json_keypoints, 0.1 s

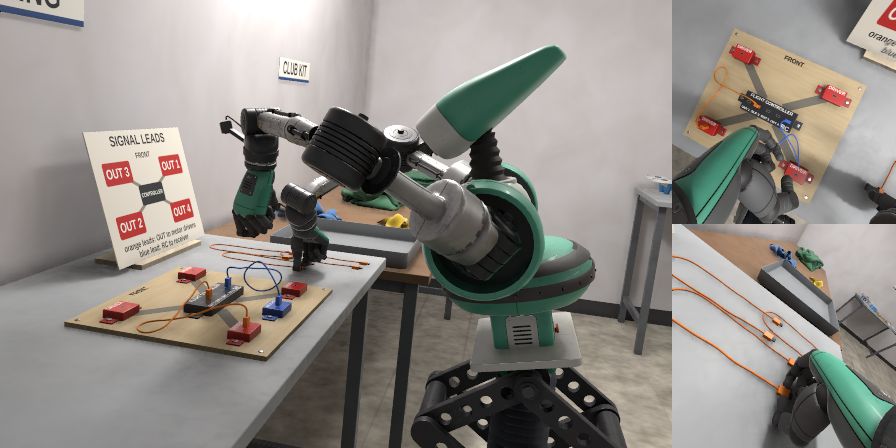R 502 -202 -5, 2 -1 -100, -5 -100 1, 3, tips 17 33 106, 18 59 107, 6 43 74, -10 40 66, -22 39 59. L 501 64 153, -23 -68 -69, -38 -59 71, 12, tips 18 -28 106, 18 -66 108, 6 -44 74, -10 -40 66, -22 -39 59. Base. Camera 45 1324 419, 24 -95 -19, -96 -26 8
{"right": {"points": [499.4, -200.5, 115.1, 502.7, -190.7, -5.0, 501.7, -213.3, -4.7], "thumb": [17.3, 33.4, 106.0], "index": [18.3, 58.6, 107.2], "middle": [6.3, 43.4, 74.1], "ring": [-9.9, 40.0, 65.6], "little": [-21.6, 39.1, 59.2]}, "left": {"points": [529.3, 146.6, 235.4, 495.3, 55.1, 163.9, 507.3, 73.9, 141.3], "thumb": [17.8, -28.0, 106.3], "index": [17.6, -65.7, 107.9], "middle": [6.3, -43.7, 74.3], "ring": [-9.8, -40.3, 66.0], "little": [-21.6, -38.8, 59.3]}, "base": [0.0, 0.0, 0.000]}

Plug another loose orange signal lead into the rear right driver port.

{"right": {"points": [499.6, -200.6, 113.5, 502.6, -191.8, -6.5, 501.7, -212.0, -6.3], "thumb": [18.2, 39.5, 103.2], "index": [19.3, 53.5, 105.1], "middle": [6.3, 43.4, 71.6], "ring": [-9.9, 40.0, 63.2], "little": [-21.0, 39.1, 56.7]}, "left": {"points": [529.8, 146.7, 235.6, 495.6, 55.0, 164.2, 507.8, 74.0, 141.2], "thumb": [17.5, -27.4, 106.4], "index": [17.7, -66.1, 108.0], "middle": [6.3, -43.7, 74.2], "ring": [-9.8, -40.4, 66.2], "little": [-21.2, -39.6, 58.8]}}
